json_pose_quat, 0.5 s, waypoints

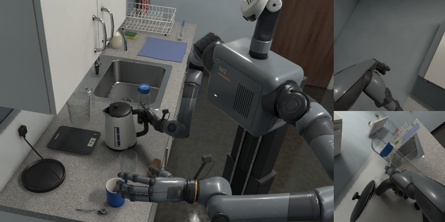R 250 -449 155, 82 -56 -11, -57 -79 -23, 0, tips 68 94 79, 25 53 82, 6 48 79, -14 54 84. L 574 95 457, 27 -93 -27, -92 -17 -35, 96, tips 17 13 122, 29 -106 123, 6 -107 125, -18 -107 121. Camera 928 632 1162, -50 -62 -60, -81 58 8
{"right": {"position": [0.250, -0.449, 0.155], "rotation": [0.122, 0.682, -0.302, 0.655], "gripper": 0.000, "thumb": [0.068, 0.094, 0.079], "index": [0.025, 0.053, 0.082], "middle": [0.006, 0.048, 0.079], "ring": [-0.014, 0.054, 0.084]}, "left": {"position": [0.574, 0.095, 0.457], "rotation": [0.269, 0.538, -0.586, 0.543], "gripper": 0.096, "thumb": [0.017, 0.013, 0.122], "index": [0.029, -0.106, 0.123], "middle": [0.006, -0.107, 0.125], "ring": [-0.018, -0.107, 0.121]}}

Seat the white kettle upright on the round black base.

{"right": {"position": [0.262, -0.454, 0.192], "rotation": [0.130, 0.651, -0.259, 0.702], "thumb": [0.066, 0.095, 0.079], "index": [0.025, 0.051, 0.078], "middle": [0.006, 0.046, 0.073], "ring": [-0.014, 0.051, 0.079]}, "left": {"position": [0.573, 0.097, 0.457]}}
